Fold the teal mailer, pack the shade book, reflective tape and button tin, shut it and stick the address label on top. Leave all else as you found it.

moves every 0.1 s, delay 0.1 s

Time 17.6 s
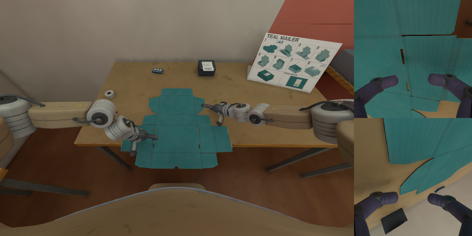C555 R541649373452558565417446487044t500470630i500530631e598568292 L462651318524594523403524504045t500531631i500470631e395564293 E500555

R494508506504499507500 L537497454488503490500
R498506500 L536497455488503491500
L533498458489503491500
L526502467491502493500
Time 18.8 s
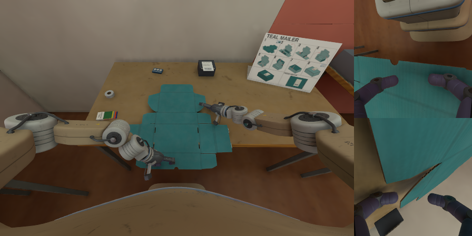C555 R539652377446550567423439483044t500470630i500530631e590577290 L484660292542591499409542501044t500531630i500470631e402577290 E500555

R484498504 L499502499
R480498505
R479498505
R480498505 L500499499t500500501
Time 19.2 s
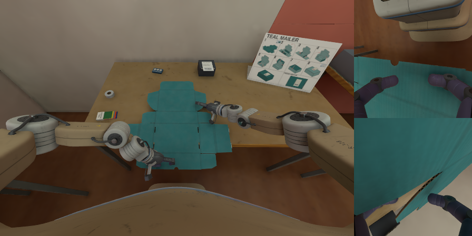C555 R533652379445550567423439483044t500470630i500530631e585578291 L484661292542591500409542501044t500531629i500470631e402578290 E500555

R482498504
R489498502
hold
R499498498
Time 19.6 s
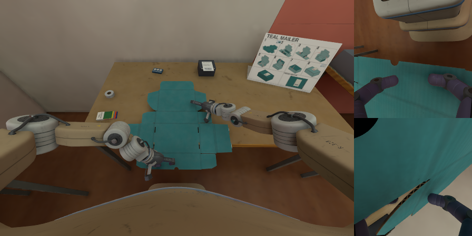C555 R527652381445550567423439483044t500470630i500530631e578579292 L484661292542591500409542501044t500531630i500470631e403578290 E500555

hold
L500498499
L500492500501500499500
L501485501503499498500
L501481501503499498500
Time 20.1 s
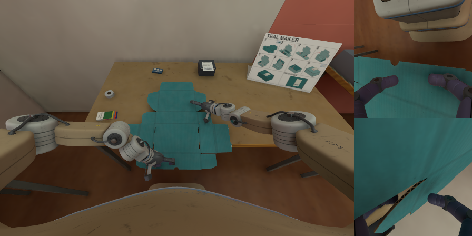C555 R526652381446550567423439483044t500470630i500530631e578580292 L484661292542591500409542501044t500530630i500470631e402578290 E500555

L501481501503499498500
L501480502504500497500
L502479505507499496500
L506482519512497492500
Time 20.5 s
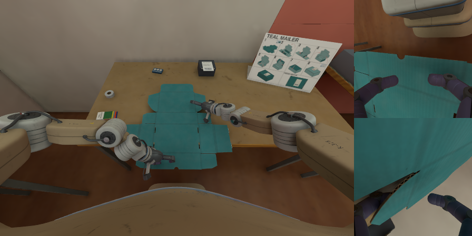C555 R526652381446550567423439483044t500470630i500530631e578580292 L484652293545589505411545502044t500531630i500470631e399575290 E500555

L510486533518496488500e482506486
L512490543522495486500e482513480
L512492547525494485500e488519477
L512494549526494484500
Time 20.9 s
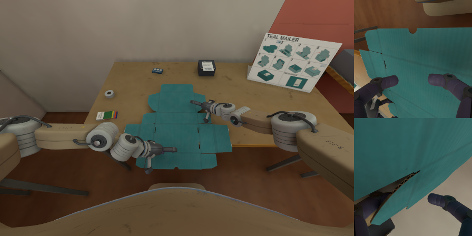C555 R526652381446550567423439483044t500470630i500530631e578579292 L489646305557578526418556510044t500531630i500470631e393577285 E500555

L510496547525494485500
L508501537520495488500
L505508525515496492500
L503512511508498496500
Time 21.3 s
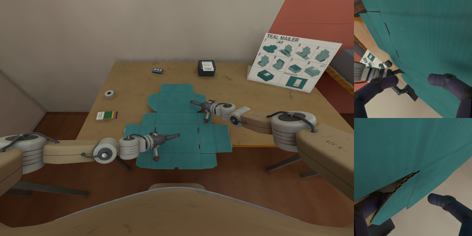C555 R526652381446550567423439483044t500469630i500530631e578579292 L493645325567554551429566523044t500531630i500470631e394586278 E500555

R500497498 L501514503504499498500
R501491497500499502500 L500513499
R501485495499498503500 L500512499
R501481494499497503500 L500509498t500501500
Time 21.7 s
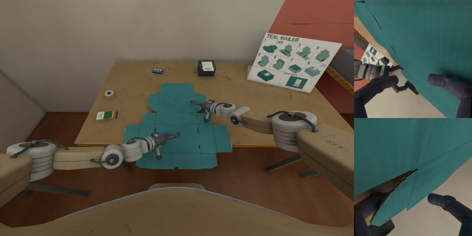C555 R526651381445550567423439483044t500469630i500530631e579579292 L494649328568548556431567527044t500530630i500470631e398590275 E500555

R501480494499496502500t500501499 L501506498
R501480493499495502500e516484505 Lt500504501
R501479491500494502500e516483505 Lt500505502
R500479489501493502500 Lt500506502
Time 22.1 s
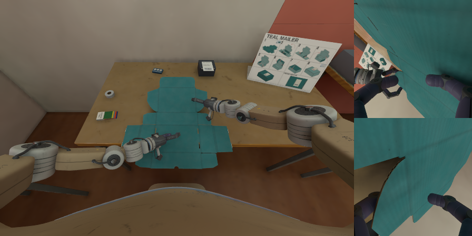C555 R527644379440549563426435480046t500468631i500530631e587573294 L494651329567548557430566527040t500527629i500470631e399591276 E500555

R500479487501493501500t500503499 Lt500507502
R500479484502491500500 Lt500507502
R501480482503490499500t500504498 Lt500507502
R501481480505489498500 Lt500508502
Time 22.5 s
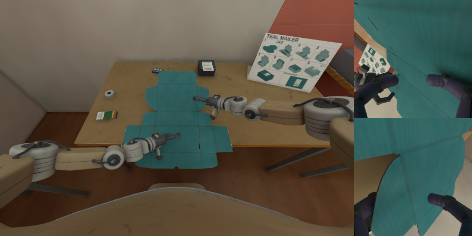C555 R527636374433547558430435472045t500468630i500530631e595567294 L494651328567548557430566527042t500528629i500470631e399591276 E500555

R500482479506488497500
R500485477509486495500t500503499
R501487475512484493500t500503499 Lt500508503
R501489473513483492500
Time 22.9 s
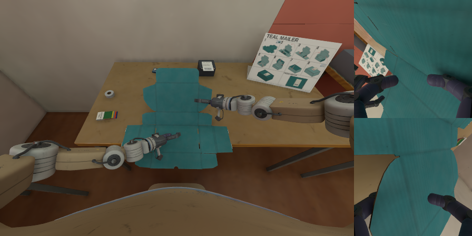C555 R527629365426545550433441455044t500469630i500530631e602561293 L494651328567548557430566527043t500529629i500470631e398591276 E500555

R501491472513483492500 Lt500509503
R501493472514484491500
R501495472515485491500t500502500e514494492
R501498472514485492500e514498490
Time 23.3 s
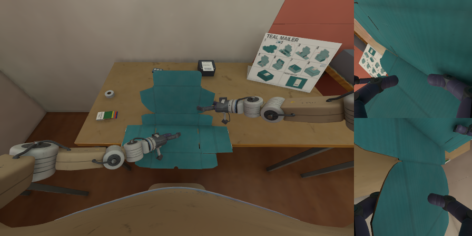C555 R527626354421546541441461430043t500470630i500530631e607555292 L494651329567548557430566527043t500530630i500470631e398591276 E500555

R502499472514485492500t500501500e513499490
R502502471514486491500t500501500e512498491
R502504472514487491500e510498492
R502505473513488492500e509500492
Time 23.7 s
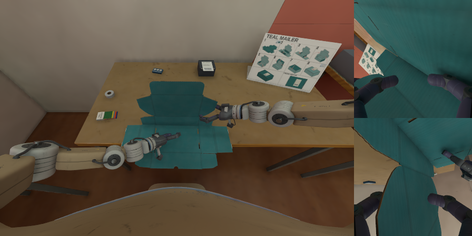C555 R528626343419548534454484413043t500470630i500530631e613554287 L494651329567548557430566527044t500530630i500470631e398591276 E500555

R502506473513488492500t500501500e509502491
R502509474512489492500t500501500e508505491
R502510475512490493500t500500501e507506491
R502512477511490493500e505505493
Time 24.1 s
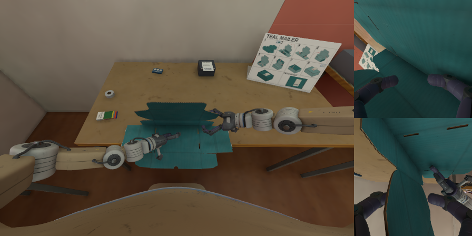C555 R529629332420551530468506405043t500470630i500530631e617555284 L494651329567548557430566527044t500530630i500470631e399591276 E500555

R501513477510491493500
R501513478510491493500
R501512480509492494500t500501499e504508493
R501508487t500501499
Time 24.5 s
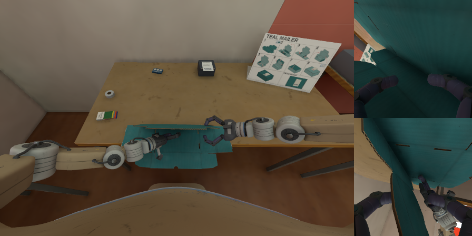C555 R529634324421554528481521404044t500469631i500530631e619557281 L494651329567548557430566527044t500530630i500470631e399591276 E500555

R500502494502498499500 Lt500507502
hold
hold
hold
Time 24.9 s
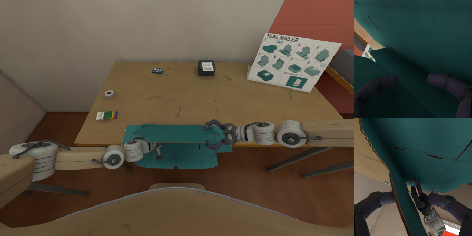C555 R530637320421556527488529405045t500469631i500530631e620558280 L494650329567548557430566527044t500530630i500470631e398591276 E500555

hold
R499499499
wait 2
R497491513493506504500
R496483528486512509500 Lt500506502
R495477537482516512500t500501500
R495478539480517512500
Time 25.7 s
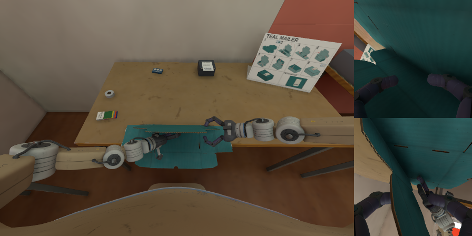C555 R529635323421554528482522404044t500469631i500530631e619558281 L494650329567548557430566527044t500530630i500470631e398591276 E500555

R495482539480518512500
R495487540480519513500
R496493540479520513500
R496497539479521512500
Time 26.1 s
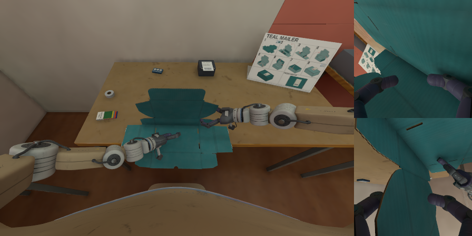C555 R528627340419549533457490410044t500470631i500530631e615559284 L494650329567548557430566527043t500530630i500470631e398591276 E500555

R497501538480521512500
R497504535481521511500
R498507533483521510500t500500499
R500510530485520509500e480512507
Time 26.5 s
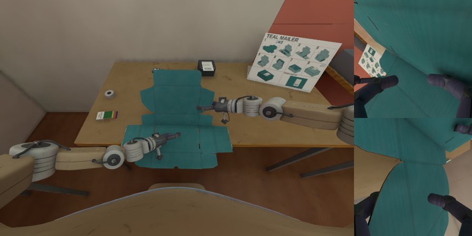C555 R526627358422545543438453437043t500470631i500530631e608565287 L494650329567548557430566527043t500529630i500470631e398591276 E500555

R510512522489517507500
R521510514492513505500
R532509504496508502500
R537508497500503499500
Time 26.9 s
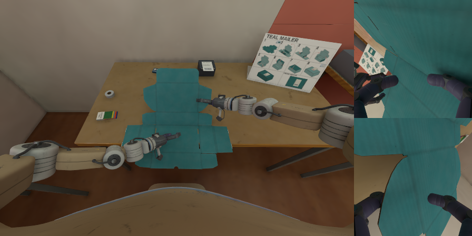C555 R531632368428545553432437462043t500470630i500530631e604569288 L494651329567548557430566527043t500529630i500470631e399591276 E500555

R530511491506493493500
R520514489512484487500
R513515489516479484500
R510515488517478483500
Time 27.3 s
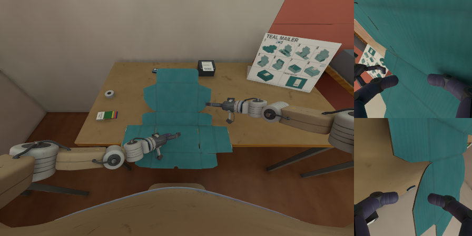C555 R543637366428548550430446453043t500470630i500530631e607569286 L494651329567548557430566527043t500529630i500470631e398591276 E500555

R509514488517478483500
R508514488517478484500
R507514488517478483500
R508514488517479483500
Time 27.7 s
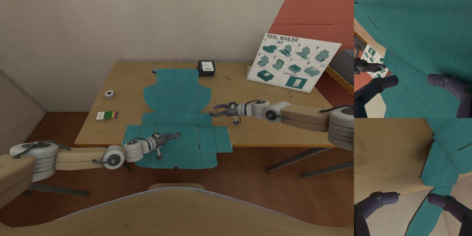C555 R547644361426554540441477422043t500470630i500530631e605568288 L494651329567548557430566527043t500529630i500470631e398591276 E500555

R508514488516479483500
R508515488517478483500
R507514488516478484500
R507513488515480485500
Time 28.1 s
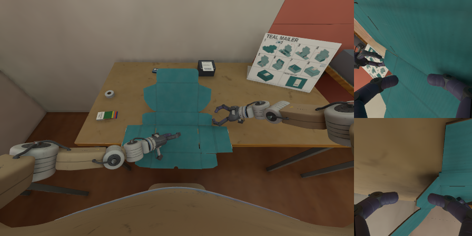C555 R550650357429562532463506407043t500470630i500530631e603566290 L494651329567548557430566527043t500530630i500470631e398591276 E500555

R504508492510487490500
R501502496
R500499498500499499500
hold
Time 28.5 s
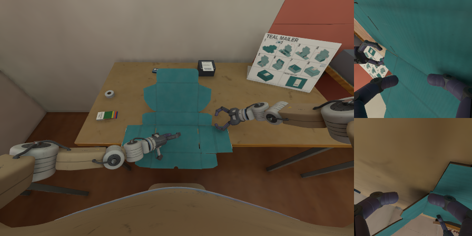C555 R552655353433569528488527404043t500470630i500530631e603565291 L494651329567548557430566527043t500529630i500470631e399591276 E500555

hold
R486500498500501500500 Lt500507502
R473500495
R469498491497503500500
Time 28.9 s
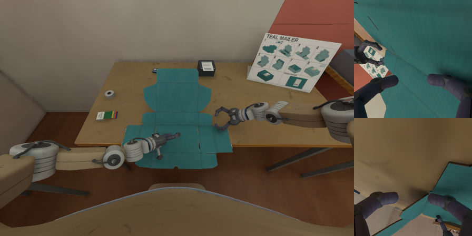C555 R552655353433569527488526404043t500470630i500530631e602564292 L494651329567548557430566527043t500530630i500470631e398591276 E500555

R475494488493506500500 Lt500507501
R483488483487510500500
R491483480483513501500
R493484481480516500500
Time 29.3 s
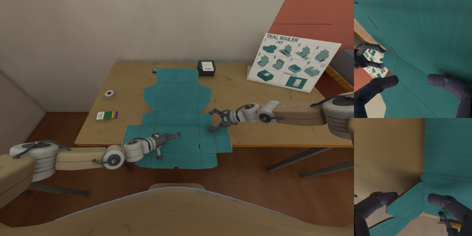C555 R541653348435572526480517404043t500470630i500530631e602561293 L494651329567548557430566527043t500529630i500470631e399591276 E500555

R492487484478519499500
R490489487477522498500 Lt500507502
R488490489476523497500
R488493491479523495500
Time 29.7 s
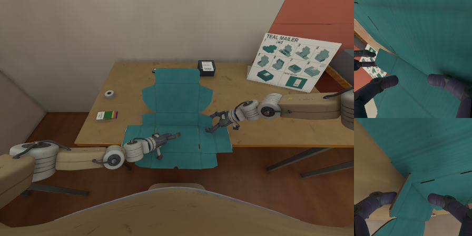C555 R538648341442579521454489412044t500469630i500530631e605555294 L494651329567548557430566527043t500530630i500470631e399591276 E500555

R487495493481524492500
R486497495483525490500
R486497497484526489500
R486499498486528488500
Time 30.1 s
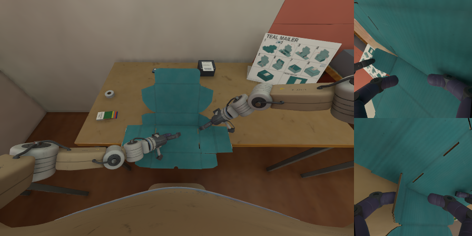C555 R533647338456589515426473439044t500469630i500530631e598552298 L494651329567548557430566527043t500530630i500470631e399591276 E500555

R487499499489528487500 Lt500506502
R488500499492529486500
R490501499495529486500
R490502498496530485500
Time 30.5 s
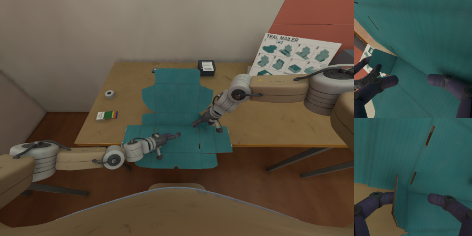C555 R529647338478597513405481477044t500469630i500530631e584551303 L494651329567548557430566527043t500529630i500470631e399591276 E500555

R491502498497528486500
R493500498498518491500
hold
hold
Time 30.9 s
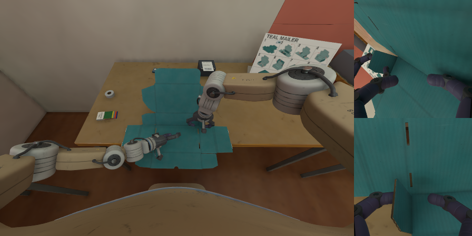C555 R527648338499599512401498514044t500469630i500530631e568553305 L494651329567548557430566527043t500529630i500470631e399591276 E500555

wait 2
Lt500507502
hold
R501500500
hold
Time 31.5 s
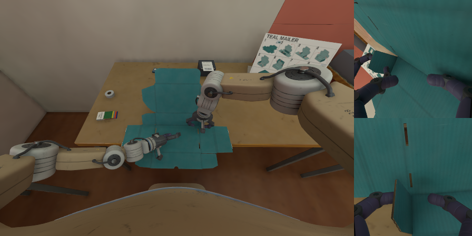C555 R527648338500599512401498514044t500469630i500530631e567553305 L494651329567548557430566527043t500529630i500470631e399591276 E500555

hold
Rt500501500
hold
Rt500502500i500495500
hold
Rt500501500i500495500
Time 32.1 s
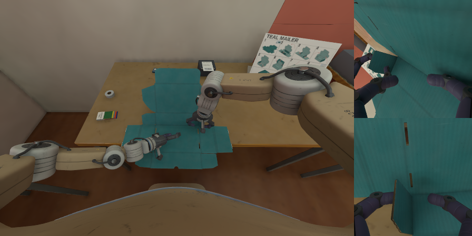C555 R527648338500599512401498514043t500470630i500530631e567553305 L494651329567548557430566527043t500529630i500470631e399591276 E500555

Ri500495500 Lt500508502
Ri500495500
Ri500495500
Ri500495500
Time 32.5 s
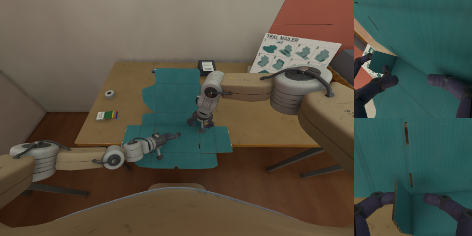C555 R527648338500599512401498514036t500471630i500524631e567553305 L494651329567548557430566527043t500529630i500470631e399591276 E500555

Ri500495500
Ri500495500
Ri500495500
Ri500495500
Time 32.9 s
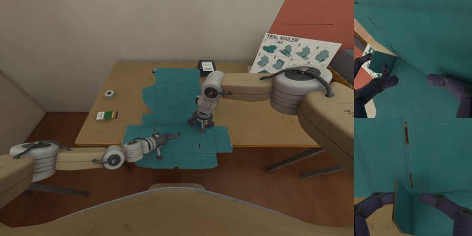C555 R527648338500599512401498514030t500471630i500518631e567553305 L494651329567548557430566527043t500529630i500470631e399591276 E500555

Ri500495500
Ri500494500
Ri500494500
Rt500496502i500494500
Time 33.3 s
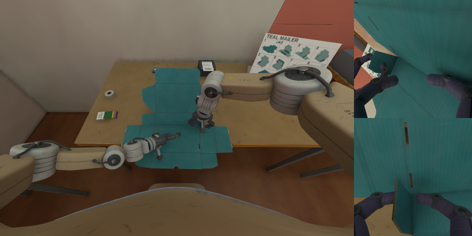C555 R527648338500599512401498514024t500471630i500511631e567553305 L494651329567548557430566527043t500529630i500470631e399591276 E500555

Ri500499499
Rt500499501i500497498
Rt500505499i500494495
Rt500509497i500490493
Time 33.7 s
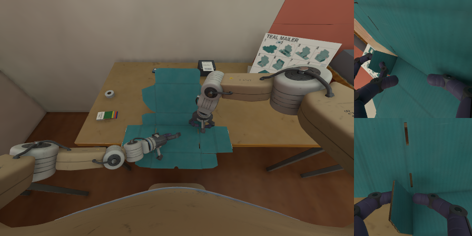C555 R527648338500599512401498514023t500467632i500507630e567553305 L494651329567548557430566527043t500529630i500470631e399591276 E500555

hold
Rt500505497i500495497
Rt500508497i500492499
Rt500508498i500492500
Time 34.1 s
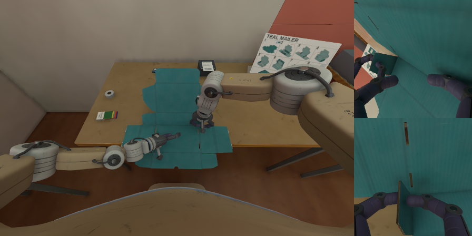C555 R527648338500599512401498514006t500475629i500498624e567553305 L494651329567548557430566527043t500529630i500470631e399591276 E500555

Rt500507498
Rt500508497i500494498
Rt500509497
R501500499
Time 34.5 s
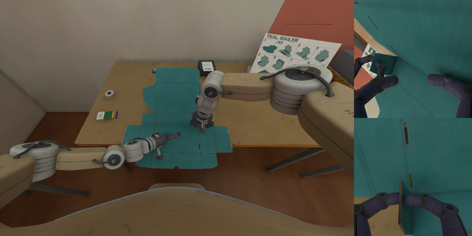C555 R527648338500599512401498514000t500478629i500495626e567553305 L494651329567548557430566527043t500529630i500470631e399591276 E500555

hold
hold
R495503496502505501500i500493496
R489507494504510501500
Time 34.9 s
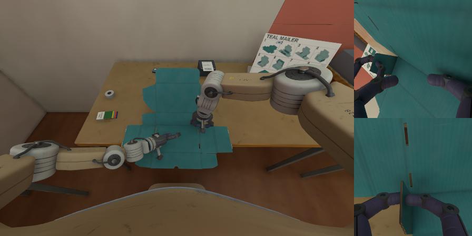C555 R527648338500599512401498514000t500479630i500496626e567553305 L494651329567548557430566527043t500529630i500470631e399591276 E500555

R486509493504512502500
R486511494504513502500
R487512496505513503500
R489513496505513503500
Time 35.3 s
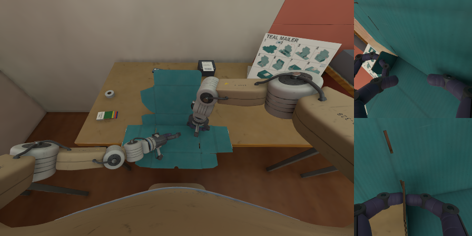C555 R521651336500598518404495529000t500480629i500496626e564557304 L494651329567548557430566527043t500529630i500470631e399591276 E500555

R494514495505512502500i500492495e494511496
R497517494504509502500
R499516494502505502500
R500515495
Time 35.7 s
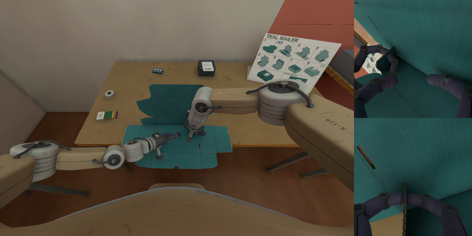C555 R518657335501597524410490543000t500480628i500496627e562562302 L494651329567548557430566527043t500529630i500470631e399591276 E500555

R501514496
R501512497500500500500t500505499i500491493
R500510498t500506499i500492496
hold
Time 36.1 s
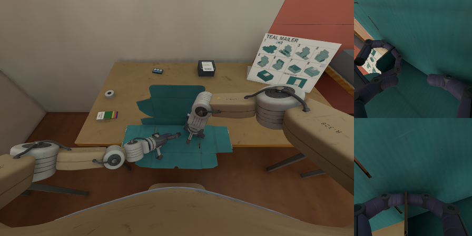C555 R518660334501597524411489545000t500481627i500497627e561564302 L494651329567548557430566527043t500529630i500470631e399591276 E500555

hold
hold
R502510497 L495495498
R503511497 L489485498500502499500
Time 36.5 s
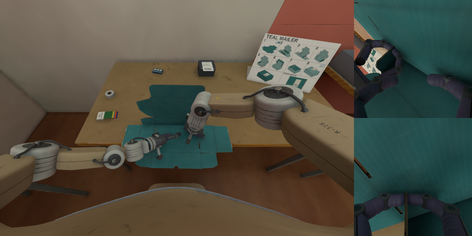C555 R518660334502597524411490545000t500482625i500497627e560564302 L494651329567548557430566527043t500530630i500470631e399591277 E500555

L476481500503508502500e472477506
L464484503506515507500t500497499
L453491506509521511500t500495498
L446497508511525514500t500495498
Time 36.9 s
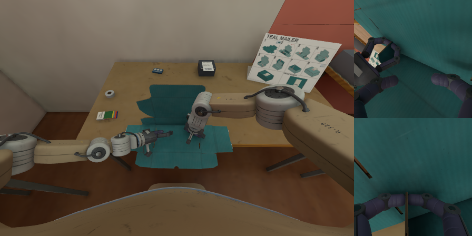C555 R519660334501597524411490545000t500482625i500498627e561564302 L483644329571550550430559540048t500535631i500470631e389583278 E500555

L442501509511528516500t500497499
L442501509511528516500
L442501509512528517500
L445501510513528516500e496470513
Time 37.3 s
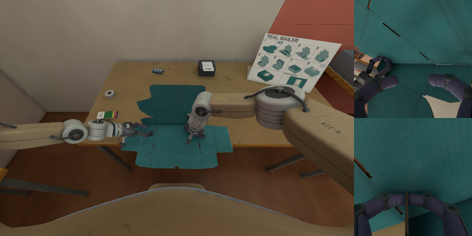C555 R519660334501597524411490545000t500482625i500498627e562564302 L463645332575557533439539569044t500531630i500470631e379568280 E500555

L458502515514527514500e506478517
L471503522516527512500
L483504525518528511500
L491504526518526510500
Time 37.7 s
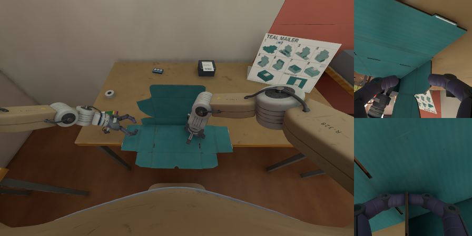C555 R519660334501597524411490545000t500482625i500498627e562564302 L444647339572567517470508595044t500531630i500470631e380560285 E500555

L506504521515520507500
L520504514510514505500
L530504506506507503500
L533503499503502502500
